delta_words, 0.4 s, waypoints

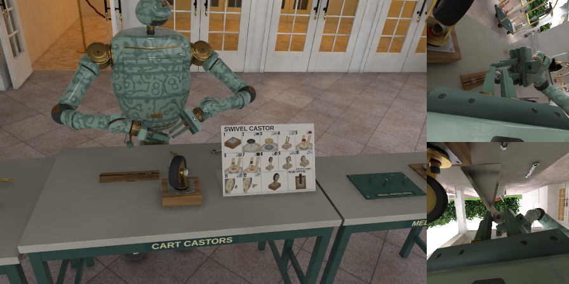R -160 697 1209, 92 36 16, -23 16 96, 24. L -131 680 1217, -72 36 -60, -63 -71 32, 13. Base. Camera 902, 3 50 86, 100 -6 0

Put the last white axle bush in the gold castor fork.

R right 0 tipaway 0 close 24 L right 0 tipaway 0 open 17 B500500501
